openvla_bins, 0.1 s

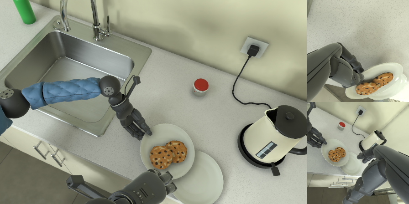R -26 214 573, -7 52 85, 76 -52 38, 96, tips 17 -13 122, 29 106 124, 6 107 125, -18 107 121. L -20 111 890, 71 70 -7, 25 -34 -91, 0, tips 17 -34 124, 24 -50 124, 6 -50 124, -12 -45 119. Camera 1794, 7 -52 -85

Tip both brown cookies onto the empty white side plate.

128 128 128 128 128 128 255 128 128 128 128 128 128 128 128 128 128 128 128 129 127 127 129 126 128 0 128 128 128 128 128 128 128 128 128 128 128 128
